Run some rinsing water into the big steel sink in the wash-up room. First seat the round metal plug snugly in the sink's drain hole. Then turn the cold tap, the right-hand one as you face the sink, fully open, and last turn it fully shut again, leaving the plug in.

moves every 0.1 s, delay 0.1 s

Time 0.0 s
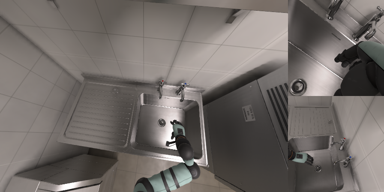C568 R555693261500600500513500599096t515488623i526605624m505606625r484606622l460602603e503648189

hold
Rm500498500
Rm500481499r501490501l500498501
Rm500456485r504458494l505476507
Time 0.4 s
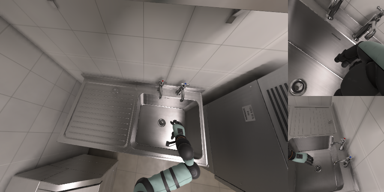C568 R555693261500600500513500599096t515488623i526605624m505605625r484606622l460602603e503648189

Rm500444462r505437467l511447495
Ri500499500m500457456r504448447l512439467
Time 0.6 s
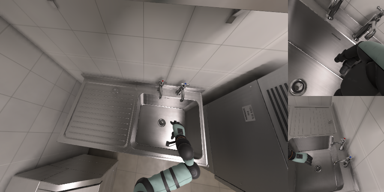C568 R555693261500600500513500599086t515488623i526605624m505574618r486579621l463588609e503648189

Rm500481468r501476456l507460453
Rr500495478l502488465
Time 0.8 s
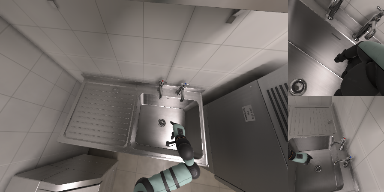C568 R555692261500600500513500599072t515488623i526604625m505545586r489541581l473540587e503648189

Ri500501500m500499494r500499493l499501484
Rm500500495r500500495l500501494
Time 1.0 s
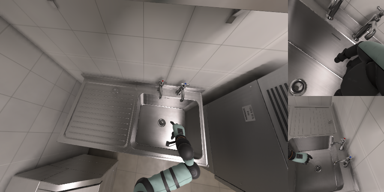C568 R555692261500600500513500599071t515488623i526604625m505544579r489540571l473537564e503648189

Rl500500496 B505499500
B518497500
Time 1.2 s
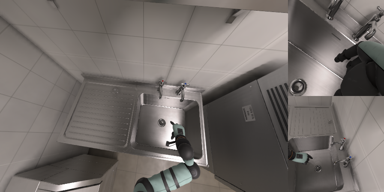C568 R555693261500600500513500599072t515488623i526605624m505543575r489540567l473538561e503648189

B531494500
B536493500
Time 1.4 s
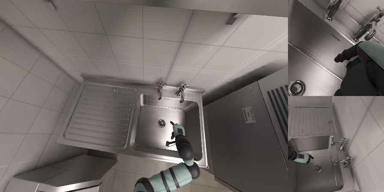C568 R553693259500600500515500599072t515488623i526605625m505544574r489540567l473537560e499649187

B531494500
B516497500
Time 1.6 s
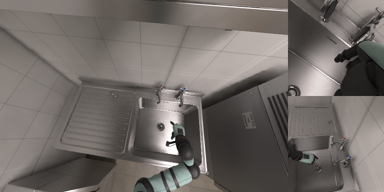C568 R550690262500600500515500599071t515488623i526605625m505544574r489540566l473537560e495646189

hold
hold
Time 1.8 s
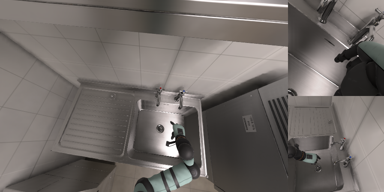C569 R555695253500600500513500599071t515488623i526605625m505544574r489540566l473537560e502651182

hold
hold
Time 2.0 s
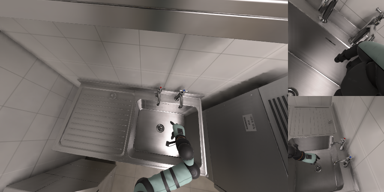C568 R553692259500600500514500599071t515488623i526605625m505544574r489540566l473537560e500648189

hold
hold
R495499503501502502500t500503501i500497501
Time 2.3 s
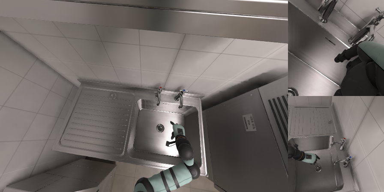C568 R553692259500600500514500599071t515488623i526605625m505544574r489540566l473537560e500648189

R488499507503504505500t500506501i499494501
R482499511504506507500t500509501i499491501
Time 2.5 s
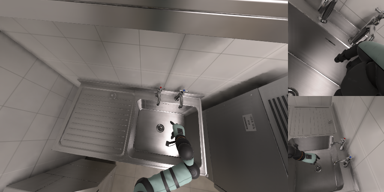C568 R552691260499600501515500599071t515488623i526605625m505544574r489540566l473537560e499648188

R479499513505507508500t500510500i499490500
R475498515506509510500t500510500i499490500
